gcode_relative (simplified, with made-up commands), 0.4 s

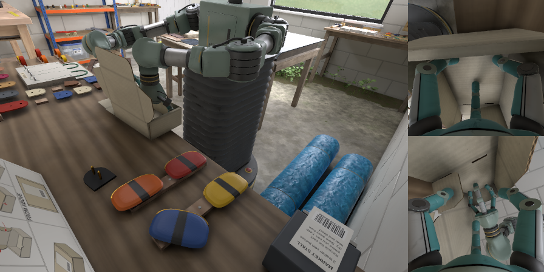R 525 -54 882, -6 82 -57, -63 41 66, 91, tips 0 -54 146, 46 27 147, -46 26 147. L 520 88 817, -1 -1 -100, 87 50 -1, 70, tips 0 43 147, 38 -22 147, -36 -22 147. Base. Camera 865 664 1242, -59 -55 -59, -71 70 6

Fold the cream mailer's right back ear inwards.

T1 G91 G1 X16.5 Y33.1 Z1.0 A-0.5 B2.8 C-2.1 S90.4
T2 G91 G1 X0.0 Y0.0 Z0.0 A0.0 B0.0 C0.0 S55.0
T2 M100 (index) -1.1 0.0 0.0
